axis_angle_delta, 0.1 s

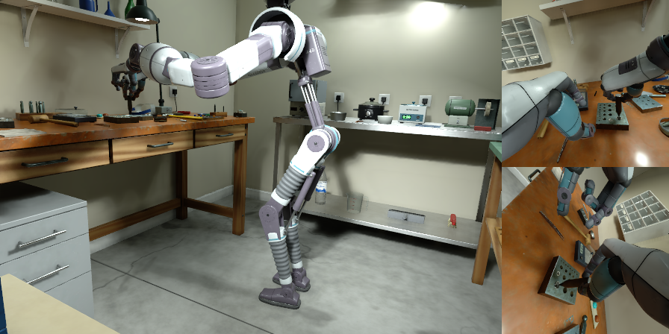R 782 319 1030, 51 -15 -85, 41 91 8, 5, tips 22 39 153, 24 73 155, 9 56 78. L 693 436 1063, 38 -38 -84, -92 -18 -34, 31, tips 22 -23 153, 22 -94 155, 9 -54 92. Base. Camera -545 1629 1069, 43 -88 -21, -90 -44 4

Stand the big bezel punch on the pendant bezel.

right position: 0.0 0.0 -0.5; gripper: 0.0; thumb: 0.4 3.6 -1.5; index: 0.6 -3.1 -1.4; middle: 0.0 0.0 0.0
left position: 0.0 0.0 0.0; thumb: 0.0 0.0 0.0; index: 0.0 0.0 0.0; middle: 0.0 0.0 0.0
base: 0.0 0.0 0.0
